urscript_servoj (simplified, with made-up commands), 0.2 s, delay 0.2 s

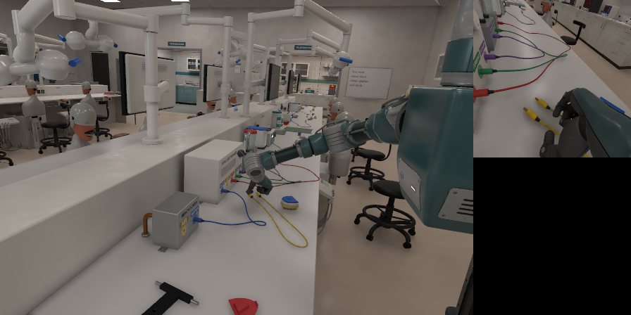R joints 49 63 -72 73 36 -83 156, 502 -573 902, 34 -24 -91, -58 -81 0, 14, tips 18 26 106, 17 67 107, 7 44 74, -10 40 66, -22 39 59. Torso joints 818. Base. Camera 280 569 1385, 25 -93 -27, -96 -28 6
servoj([0.8518, 1.0955, -1.2646, 1.2698, 0.6332, -1.4520, 2.7151])
rq_move(218)
set_thumb([0.018, 0.026, 0.106])
set_index([0.017, 0.067, 0.107])
set_middle([0.007, 0.044, 0.074])
set_ring([-0.010, 0.040, 0.066])
set_little([-0.022, 0.039, 0.059])
set_torso([0.818])
set_base([0.000, 0.000, 0.0000])

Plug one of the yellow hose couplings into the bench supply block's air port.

servoj([0.8720, 0.9953, -1.2492, 1.0825, 0.6471, -1.4691, 2.7220])
rq_move(217)
set_thumb([0.018, 0.027, 0.107])
set_middle([0.006, 0.043, 0.073])
set_little([-0.021, 0.039, 0.059])
set_base([0.000, 0.000, 0.0003])
